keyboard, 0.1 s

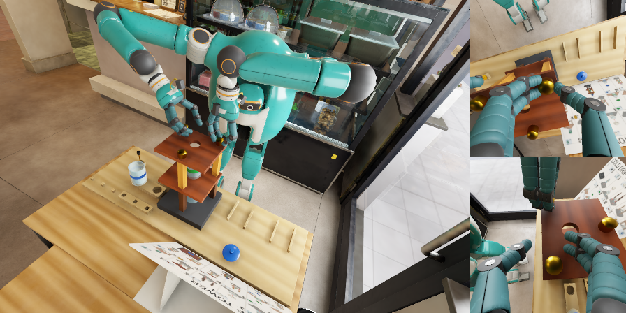R -73 418 587, 69 64 -34, -44 -1 -90, 50, tips 0 -34 146, 12 34 146, -12 33 146. L 22 416 535, 1 100 0, 71 -1 -70, 17, tips 0 17 145, 12 -17 146, -12 -17 146. Base. Camera 751, 10 67 74, 99 -15 0

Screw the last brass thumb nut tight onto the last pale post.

R> x1 L> e12 x15 thumb 0 2 1 index 0 -2 1 middle 0 -2 1
